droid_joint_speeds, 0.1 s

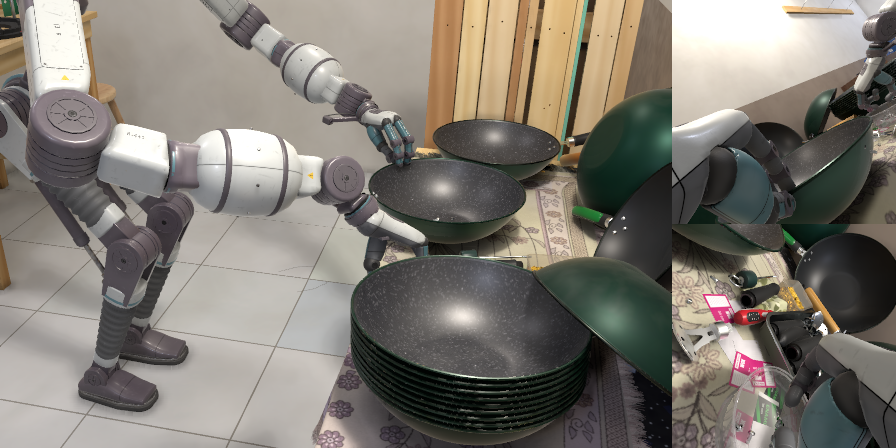R joints 69 51 -61 91 30 -43 16, 792 -340 616, 17 -30 -94, 88 48 1, 13, tips 24 34 133, 26 82 135, 9 54 93. L joints 42 51 -41 97 -22 13 66, 698 195 656, 49 -46 -74, -54 51 -67, 0, tips 22 -54 151, 30 -71 153, 6 -73 154. Torso joints 392. Base. Camera 923 -1478 1347, -20 87 -46, 97 23 2

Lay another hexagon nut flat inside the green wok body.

[0.15, 0.13, 0.08, 0.36, 0.16, -0.34, -0.02, 0.90, -0.001, 0.025, -0.007, -0.005, -0.019, 0.002, 0.000, 0.000, 0.000, -0.02, 0.00, 0.02, 0.01, 0.00, 0.00, -0.01, 1.00, 0.000, 0.000, 0.000, 0.000, 0.000, 0.000, 0.000, 0.000, 0.000, 0.000, 0.000, 0.000, 0.00]
